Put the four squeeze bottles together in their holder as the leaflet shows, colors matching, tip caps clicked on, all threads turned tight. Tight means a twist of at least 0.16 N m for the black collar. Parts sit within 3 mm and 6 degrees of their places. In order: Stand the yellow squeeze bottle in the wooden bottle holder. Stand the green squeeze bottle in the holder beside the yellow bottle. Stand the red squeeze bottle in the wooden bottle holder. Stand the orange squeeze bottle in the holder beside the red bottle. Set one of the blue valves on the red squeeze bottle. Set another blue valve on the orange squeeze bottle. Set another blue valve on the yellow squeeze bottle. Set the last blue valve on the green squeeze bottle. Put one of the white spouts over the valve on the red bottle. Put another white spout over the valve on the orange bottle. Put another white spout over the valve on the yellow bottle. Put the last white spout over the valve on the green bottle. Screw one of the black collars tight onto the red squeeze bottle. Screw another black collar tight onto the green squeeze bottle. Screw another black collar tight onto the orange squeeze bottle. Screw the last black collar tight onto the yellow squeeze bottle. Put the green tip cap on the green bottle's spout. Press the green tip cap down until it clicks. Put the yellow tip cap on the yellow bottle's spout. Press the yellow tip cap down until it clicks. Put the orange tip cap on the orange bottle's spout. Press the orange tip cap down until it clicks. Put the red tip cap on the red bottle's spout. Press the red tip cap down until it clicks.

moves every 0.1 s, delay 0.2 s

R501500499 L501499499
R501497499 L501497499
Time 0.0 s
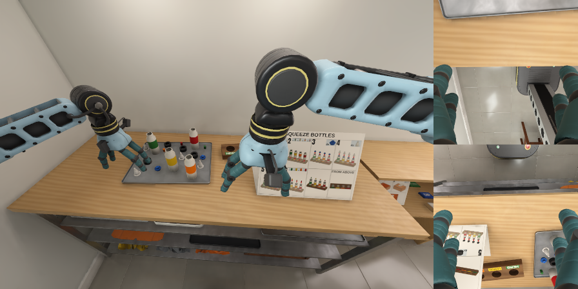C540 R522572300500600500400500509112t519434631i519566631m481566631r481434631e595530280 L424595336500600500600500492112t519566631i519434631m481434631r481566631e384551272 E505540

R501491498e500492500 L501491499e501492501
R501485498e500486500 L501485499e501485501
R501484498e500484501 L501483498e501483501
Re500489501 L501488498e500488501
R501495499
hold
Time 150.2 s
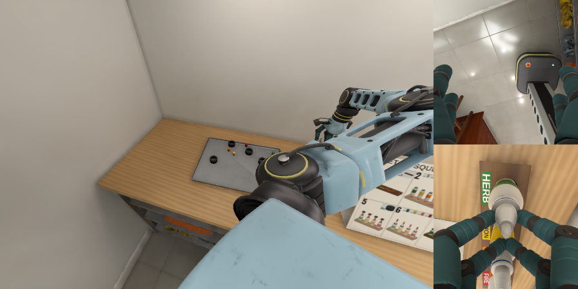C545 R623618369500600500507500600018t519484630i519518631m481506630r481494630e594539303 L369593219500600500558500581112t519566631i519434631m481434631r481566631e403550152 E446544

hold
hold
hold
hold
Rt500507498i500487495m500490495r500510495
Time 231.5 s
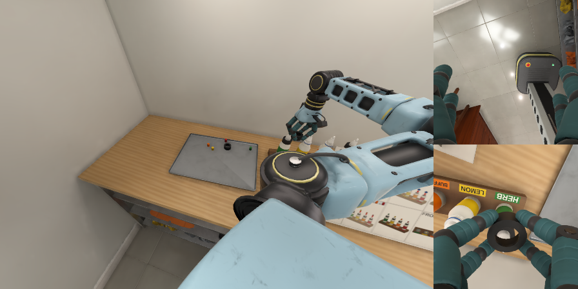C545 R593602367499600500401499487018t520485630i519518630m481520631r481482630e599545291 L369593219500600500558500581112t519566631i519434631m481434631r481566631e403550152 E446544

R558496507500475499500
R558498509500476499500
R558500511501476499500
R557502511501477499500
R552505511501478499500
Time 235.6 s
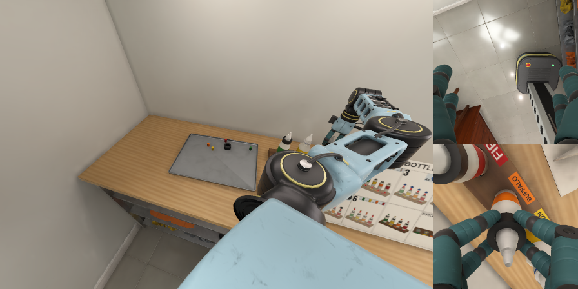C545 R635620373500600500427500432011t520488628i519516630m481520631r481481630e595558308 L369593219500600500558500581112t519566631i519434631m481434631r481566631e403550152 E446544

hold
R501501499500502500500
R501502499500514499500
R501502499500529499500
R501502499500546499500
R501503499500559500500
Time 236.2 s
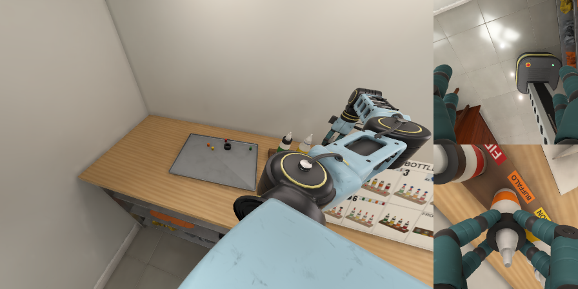C545 R634620373499600500422500438012t520487629i519516630m481520631r481481630e595558308 L369594219500600500558500581112t519566631i519434631m481434631r481566631e403550152 E446544

R501503499500566500500
R501503500499569500500
R501503500499570500500
R501503500499571501500
R501503499500571500500
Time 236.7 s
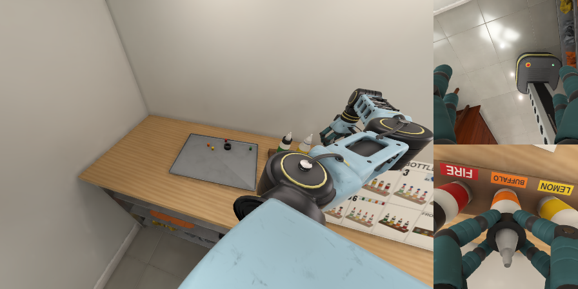C545 R635620373500600501402500520012t520487629i519516630m481520631r481481630e595558308 L369594219500600500558500581112t519566631i519434631m481434631r481566631e403550152 E446544

R501503499500571500500
R501503499499571500500
R501504500500571501500
R501503500500570501500
R501503500500570501500
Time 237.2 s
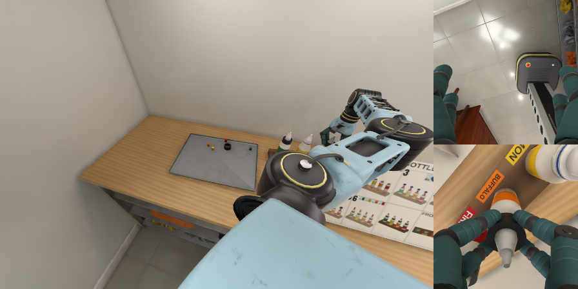C545 R635620373500600501466499594012t520488629i519516630m481520631r481481630e595558307 L369594219500600500558500581112t519566631i519434631m481434631r481566631e403550152 E446544

R501503500500570501500
R501504500500571501500
R501503500500571501500
R501503500500571501500
R501503500501571501500
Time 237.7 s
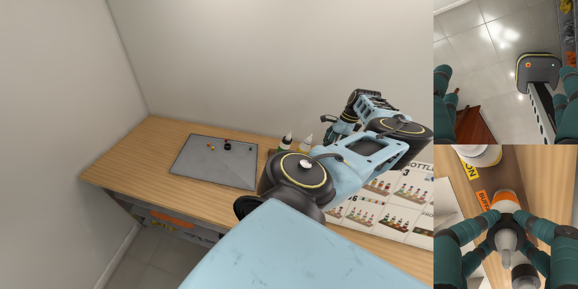C545 R635620373501600501563499578012t520488629i519516630m481520631r481481630e595558308 L369594219500600500558500581112t519566631i519434631m481434631r481566631e403550152 E446544

R501504500501570501500
R501503500501570500500
R501503500500570500500
R501503500500571500500
R501504500501571500500
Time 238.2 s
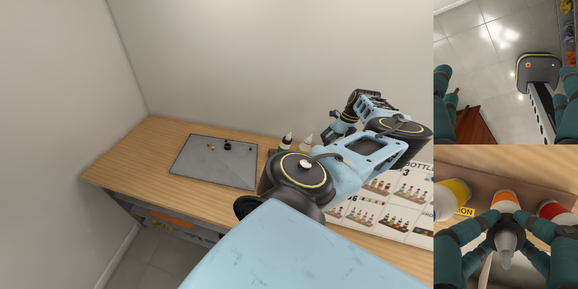C545 R635620373501600500599499487012t520488629i519516630m481520631r481481630e595558308 L369594219500600500558500581112t519566631i519434631m481434631r481566631e403550152 E446544

R501504500501571500500
R501503500501571500500
R501503500501571500500
R501504500500568500500
R501504500500554500500
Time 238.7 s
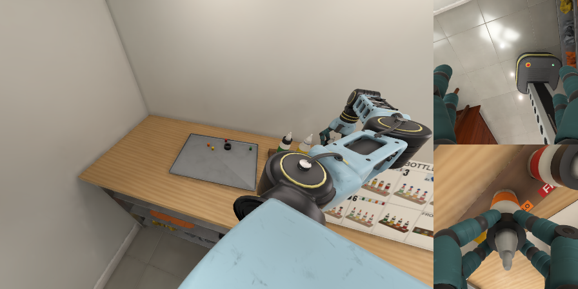C545 R635621373500600500540500408012t520488629i519516630m481520631r481481630e595558308 L369594219500600500558500581112t519566631i519434631m481434631r481566631e403550152 E446544

R501503500500538500500
R502503500500521499500
hold
hold
R501503500
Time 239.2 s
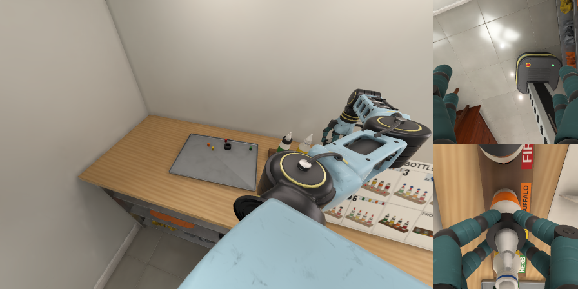C545 R635621373500600500478500402012t520488629i519516630m481520631r481481630e595558308 L369594219500600500558500581112t519566631i519434631m481434631r481566631e403550152 E446544

hold
hold
R501499500500500500500t499513494i500476488m500472487r500527487
R501497500t499503499i500489496m500485495r500514495
Rt499490502i500505501m500501500r500499500
R501497499501498499500t499486502i500511501m500507500r500493500
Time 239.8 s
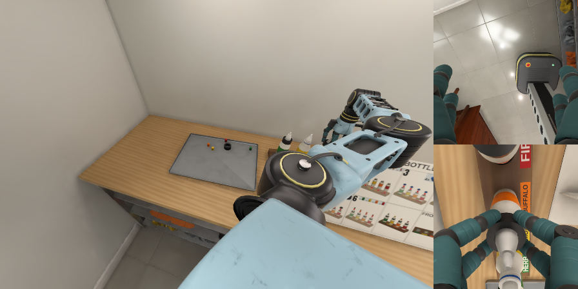C545 R634620373499600500477500403013t520487629i519516630m481520631r481480630e595557308 L369593219500600500558500581112t519566631i519434631m481434631r481566631e403550152 E446544

R500498498501486499500t499486502i500513501m500508501r500493501
R500498498501471500500t499490501i500512500m500508500r500493500
R499499499500454500500t499497500i500505500m500504500r500497500
R500499499500442500500i500501500m500501500
R500500500500434500500t500502500i500498500m500499500r500501500
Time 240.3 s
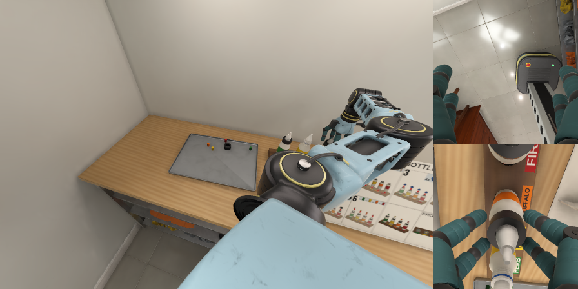C545 R634620372500600500504500400042t519471631i519529631m481528631r481472631e595557307 L369593219500600500558500581112t519566631i519434631m481434631r481566631e403550152 E446544

R500500499500431500500
R500500499500430500500
R500499498500430500500
R500499499500430500500
R500499499500430500500
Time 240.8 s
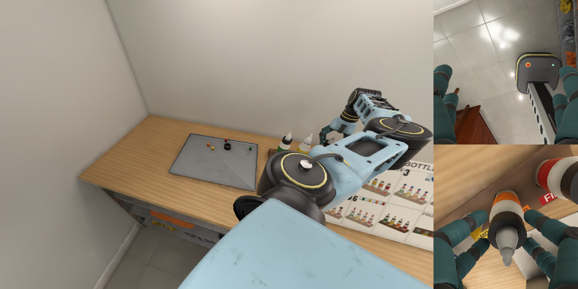C545 R634620372500600500586500449038t519473631i519527631m481527631r481473631e595558307 L369593219500600500558500581112t519566631i519434631m481434631r481566631e403550151 E446544

R500500499500430500500
R500500499501430500500
R500499499501431500500
R500499499500431500500
R500499499500430500500
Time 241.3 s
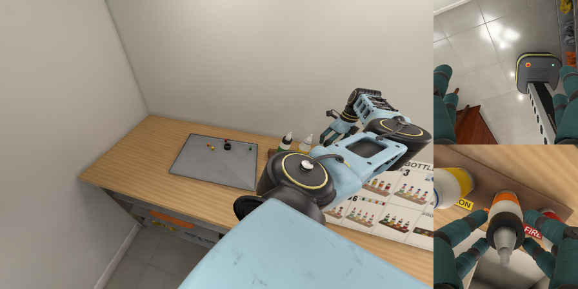C545 R634620372500600500588500547038t519473631i519527631m481527631r481473631e595559307 L369593219500600500558500581112t519566631i519434631m481434631r481566631e403550151 E446544

R500499499500430500500
R500499499500430500500
R500499499500430500500
R500500499500430500500
R500500499500430500500e499497499
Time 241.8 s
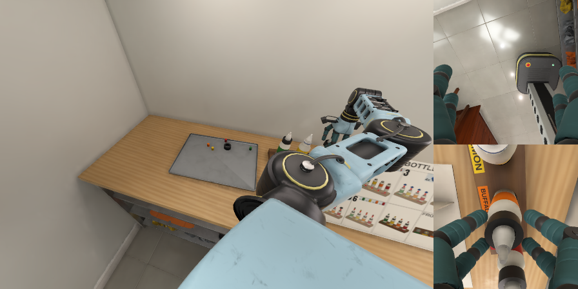C545 R634620372500600500506500600038t519473631i519527631m481527631r481473631e595560307 L369593219500600500558500581112t519566631i519434631m481434631r481566631e403550151 E446544

R500500498500431500500
R500499498500431499500
R500499499500430499500
R500499499500430500500
R500499499500430500500
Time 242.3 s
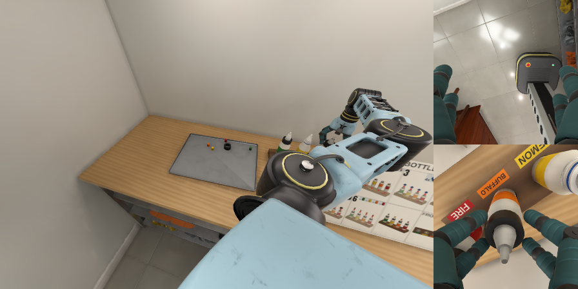C545 R634620372500600500418500557038t519473631i519527631m481527631r481473631e595559307 L369593219500600500558500581112t519566631i519434631m481434631r481566631e403550151 E446544

R500499499500430500500
R500499499500430500500
R500500499500432500500
R500500499500441500500
R500500499500453500500
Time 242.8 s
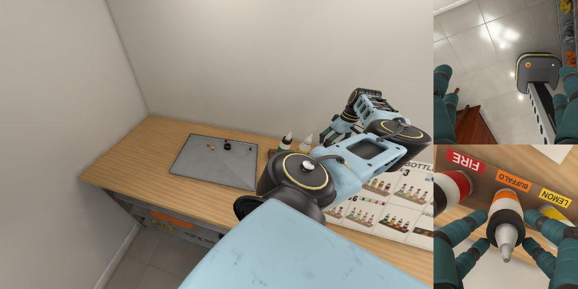C545 R634620372500600500409500460038t519473631i519527631m481527631r481473631e595560307 L369593219500600500558500581112t519566631i519434631m481434631r481566631e403550151 E446544

R500499499500471500500
hold
hold
hold
hold
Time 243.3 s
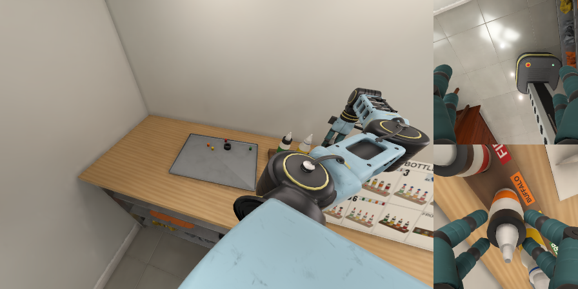C545 R634620372500600500434500425038t519473631i519527631m481527631r481473631e595560307 L369593219500600500558500581112t519566631i519434631m481434631r481566631e403550151 E446544

Rt500505500i500495500m500495500r500505500
hold
Rt500505500m500495500
Rt500505500i500495500m500495500r500505500
R500500499500499500500t500505500i500495500m500495500r500505500
Rt500505500m500495500
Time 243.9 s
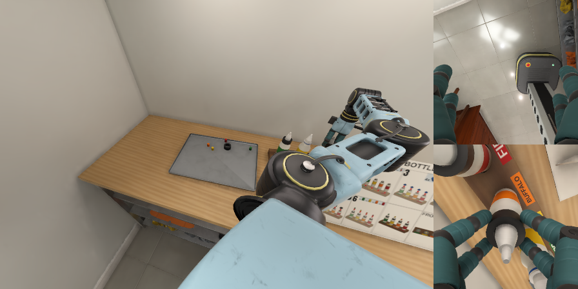C545 R634620372500600500434500425028t519479631i519523631m481522631r481478631e595560307 L369593219500600500558500581112t519566631i519434631m481434631r481566631e403550151 E446544

R500502499t500501500i500499500m500499500r500501500
R500503499t500508497i500487496m500487496r500512496
Rt500516493i500475489m500476489r500523490
Rt500521490i500468484m500468484r500531485
R501502500m500470485r500529486
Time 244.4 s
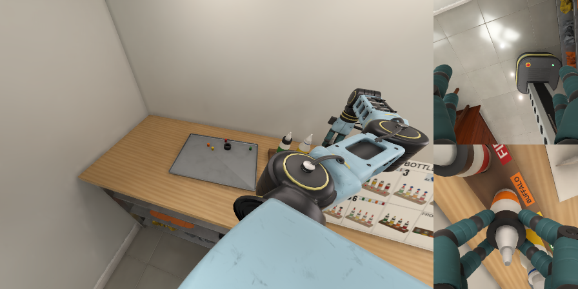C545 R634621373500600500434500425022t519482631i519520631m481519631r481482630e595560308 L369594219500600500558500581112t519566631i519434631m481434631r481566631e403550152 E446544

R501504499r500528486
R501504499501503500500r500527486
R500504499501514500500t499518492
R501504500500529500500
R501503500500546500500
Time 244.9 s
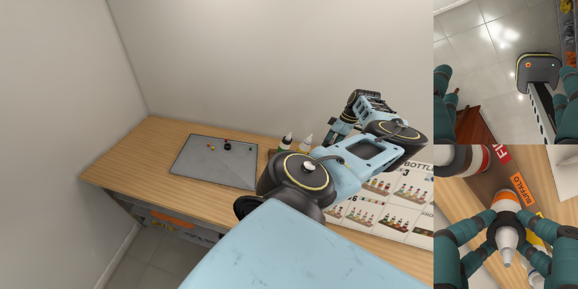C545 R635621373500600501431500427019t520483630i519519630m481518630r481483630e595561308 L369594219500600500558500581112t519566631i519434631m481434631r481566631e403550152 E446544

R501503501500559500500
R501504500500567500500
R500504500500570500500
R500503500500571500500
R501503500500570501500
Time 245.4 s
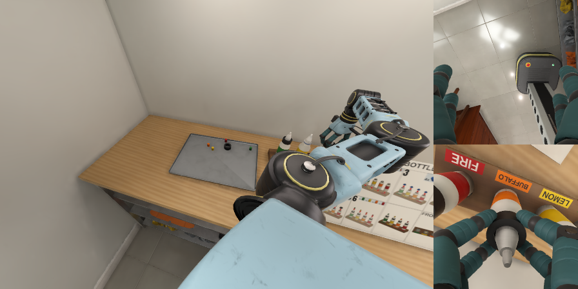C545 R635621373500600501400500500019t520483630i519519630m481518630r481483630e595561307 L369594219500600500558500581112t519566631i519434631m481434631r481566631e403550152 E446544

R501503500500570501500
R501504500500570501500
R500504500500571500500
R500503500500571500500
R500503500500571500500
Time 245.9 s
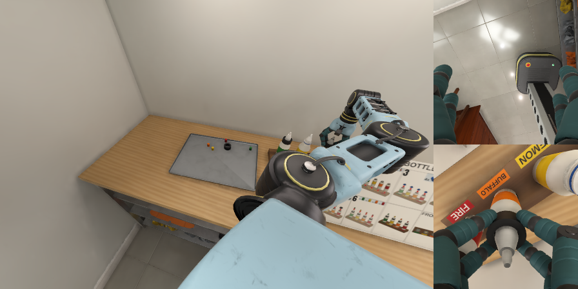C545 R635621373500600501448500585019t520483630i519519630m481518630r481483630e595561307 L369594219500600500558500581112t519566631i519434631m481434631r481566631e403550152 E446544

R500504500500571501500
R500504500501571501500
R500503500501570501500
R501503501500570500500
R501504501500570501500
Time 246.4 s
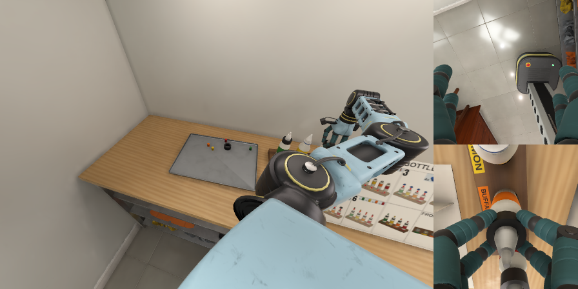C545 R635621373501600501546499589019t520483630i519519630m481518630r481483630e595562307 L369594219500600500558500581112t519566631i519434631m481434631r481566631e403550152 E446544

R501504501500571501500
R500504501501571500500
R500504501500571500500
R501503501500571500500
R501504501501570501500
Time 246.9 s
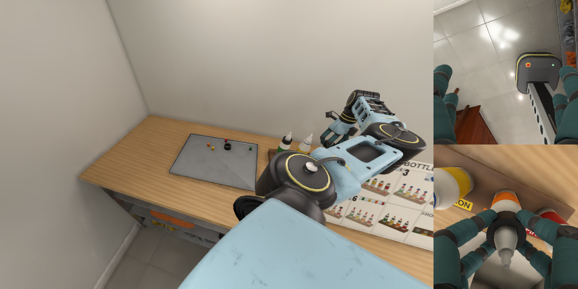C545 R635621373501600500600499507019t520483630i519519630m481518630r481483630e595562308 L369594219500600500558500581112t519566631i519434631m481434631r481566631e403550152 E446544

R501504500501570500500
R501504500501570500500
R501504500500571500500
R501504501500571500500
R501504501500568500500
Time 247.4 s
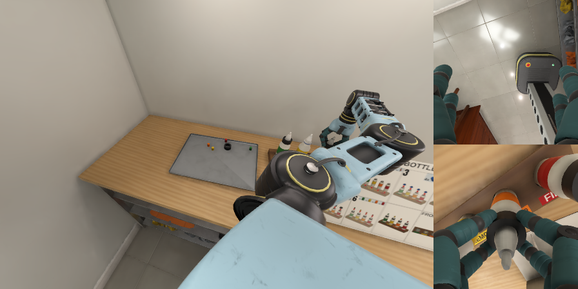C545 R635621373501600500558500418019t520483630i519519630m481518630r481483630e595563308 L369594219500600500558500581112t519566631i519434631m481434631r481566631e403550152 E446544

R501504501501555500500t498518493i501470485m501471485r501527486
R501504500501538500500
R501503500501521500500i501470485m501471485r501527486
Ri501471485m501471485r501527486
Ri501471485m501471485r501527486
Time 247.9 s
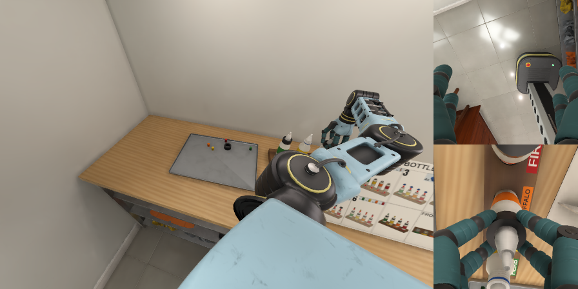C545 R634622373500600500489500401020t519483630i519519630m481518630r481483630e595564308 L369594219500600500558500581112t519566631i519434631m481434631r481566631e403550152 E446544

Ri501471485m501471485r501527486
Ri501471485m501471485r501527486
Ri501471485m501471485r501527486
R501500500t500509497i501484494m501484494r501514494
R501498500t499500500i500501500m500501500r500501500
R501497500t500498500i500502500m500502500r500498500
Rt500496500i500504500m500504500r500497500
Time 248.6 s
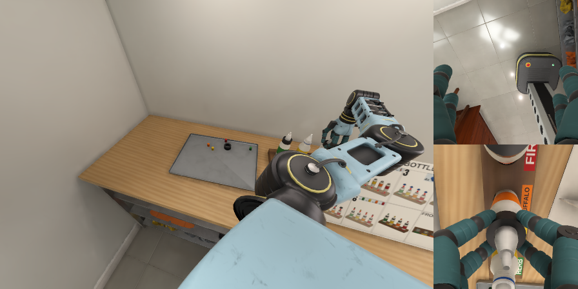C545 R634621372500600500487500401021t519482630i519519630m481519630r481482630e595563307 L369594219500600500558500581112t519566631i519434631m481434631r481566631e403550152 E446544

R501498499500493500500t500493500i500506500m500506500r500493500
R500498499500479500500t500492500i500507500m500507500r500492500
R500499499500462500500i500506500
R500499499500447500500t500498500i500502500
R500500499500437500500m500501500
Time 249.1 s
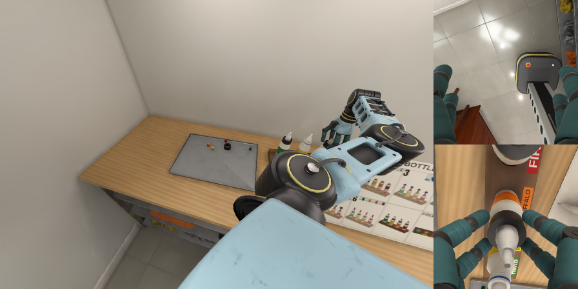C545 R634621373500600500507500400038t519473631i519527631m481526631r481474630e595563307 L369593219500600500558500581112t519566631i519434631m481434631r481566631e403550152 E446544

R500500499500432500500r500500501
R500500499500431500500
R500499499500431500500
R500499499500430500500
R500499499500430500500
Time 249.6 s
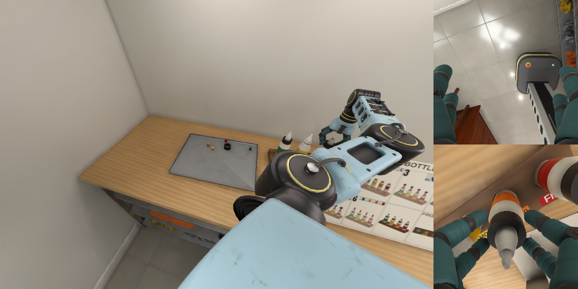C545 R634621372500600500586500448038t519473631i519528631m481527631r481473631e595563307 L369593219500600500558500581112t519566631i519434631m481434631r481566631e403550151 E446544

R500499499500430500500
R500500499500430500500
R500500498500430500500
R500500498500430500500
R500499499500431500500
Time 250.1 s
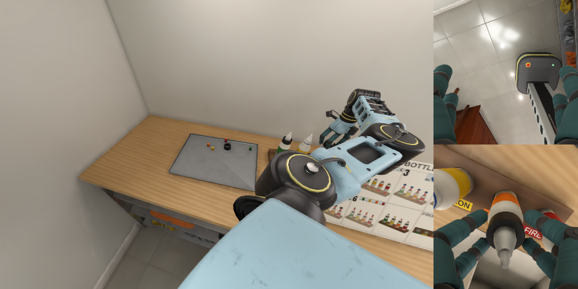C545 R634621373500600500588500547038t519473631i519528631m481527631r481473631e595563307 L369593219500600500558500581112t519566631i519434631m481434631r481566631e403550151 E446544

R500499499500432500500
R500499499500445500500
R500499499500466500500
hold
hold
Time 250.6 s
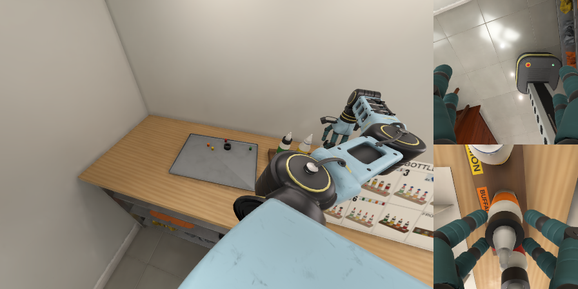C545 R634621372500600500521500598038t519473631i519528631m481527631r481473631e595563307 L369593219500600500558500581112t519566631i519434631m481434631r481566631e403550151 E446544

hold
hold
Rt500504501i500496501m500496501r500506500
hold
Rt500504500i500496500m500496500
Rt499506500i500495500m500495500r500506500
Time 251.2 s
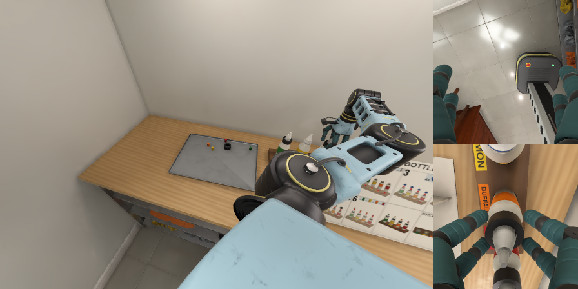C545 R634621372500600500518500598034t519476631i519525631m481525631r481476631e595562307 L369593219500600500558500581112t519566631i519434631m481434631r481566631e403550151 E446544

R500500499500499500500t499506500i500494500m500494500r500506500
Rr500506500
Rt500501499i500498499m500498499r500503499
R500502499t500514494i500478491m500478491r500523490
R500505499t500527486i500461477m500460477r500540475
